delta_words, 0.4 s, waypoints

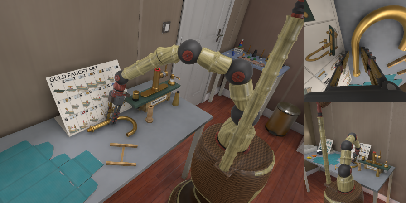R -185 788 901, -22 95 -21, 69 0 -73, 43. Base. Camera 818, 5 57 82, 100 -9 0

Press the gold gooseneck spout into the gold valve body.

R down 2 tipaway 0 close 25 B500500500
